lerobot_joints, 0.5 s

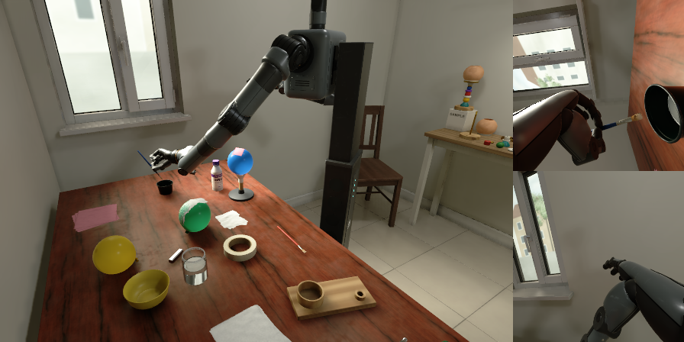R joints -22 32 -1 129 4 -30 78, 533 -318 402, 67 48 -56, 72 -61 34, 96, tips 17 -36 107, 32 130 106, 6 131 107, -20 131 104. L joints 22 40 -50 49 -86 -33 97, 669 381 140, 62 63 -46, -78 55 -30, 0, tips 17 -37 107, 24 -53 109, 6 -45 64, -14 -43 57. Torso joints 829. Base. Camera -357 1213 648, 45 -80 -40, -87 -49 -1
{"right_j1.pos": -21.8, "right_j2.pos": 31.7, "right_j3.pos": -0.6, "right_j4.pos": 129.5, "right_j5.pos": 4.0, "right_j6.pos": -30.2, "right_j7.pos": 78.3, "right_grip.pos": 100, "right_thumb_x.pos": 16.6, "right_thumb_y.pos": -36.2, "right_thumb_z.pos": 106.7, "right_index_x.pos": 31.8, "right_index_y.pos": 129.8, "right_index_z.pos": 106.4, "right_middle_x.pos": 5.6, "right_middle_y.pos": 131.0, "right_middle_z.pos": 107.0, "right_ring_x.pos": -20.5, "right_ring_y.pos": 130.6, "right_ring_z.pos": 103.7, "left_j1.pos": 22.1, "left_j2.pos": 40.4, "left_j3.pos": -49.9, "left_j4.pos": 49.5, "left_j5.pos": -86.3, "left_j6.pos": -32.6, "left_j7.pos": 96.7, "left_grip.pos": 0, "left_thumb_x.pos": 17.0, "left_thumb_y.pos": -36.9, "left_thumb_z.pos": 106.9, "left_index_x.pos": 24.4, "left_index_y.pos": -52.5, "left_index_z.pos": 108.6, "left_middle_x.pos": 5.6, "left_middle_y.pos": -44.5, "left_middle_z.pos": 63.5, "left_ring_x.pos": -13.6, "left_ring_y.pos": -43.2, "left_ring_z.pos": 57.1, "t1.pos": 829.2, "forward.pos": 0.0, "left.pos": 0.0, "turn_left.pos": 0.0}

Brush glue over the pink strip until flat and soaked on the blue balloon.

{"right_j1.pos": -21.8, "right_j2.pos": 31.7, "right_j3.pos": -0.6, "right_j4.pos": 129.4, "right_j5.pos": 4.0, "right_j6.pos": -30.2, "right_j7.pos": 78.3, "right_grip.pos": 100, "right_thumb_x.pos": 16.2, "right_thumb_y.pos": -37.1, "right_thumb_z.pos": 105.1, "right_index_x.pos": 31.7, "right_index_y.pos": 129.4, "right_index_z.pos": 106.6, "right_middle_x.pos": 5.6, "right_middle_y.pos": 131.0, "right_middle_z.pos": 106.9, "right_ring_x.pos": -20.1, "right_ring_y.pos": 131.4, "right_ring_z.pos": 103.6, "left_j1.pos": 23.9, "left_j2.pos": 37.5, "left_j3.pos": -52.8, "left_j4.pos": 43.0, "left_j5.pos": -90.0, "left_j6.pos": -34.4, "left_j7.pos": 102.6, "left_grip.pos": 0, "left_thumb_x.pos": 18.0, "left_thumb_y.pos": -40.4, "left_thumb_z.pos": 105.5, "left_index_x.pos": 24.5, "left_index_y.pos": -48.6, "left_index_z.pos": 106.2, "left_middle_x.pos": 5.6, "left_middle_y.pos": -44.6, "left_middle_z.pos": 63.4, "left_ring_x.pos": -13.4, "left_ring_y.pos": -42.4, "left_ring_z.pos": 57.5, "t1.pos": 829.2, "forward.pos": 0.0, "left.pos": 0.0, "turn_left.pos": 0.0}
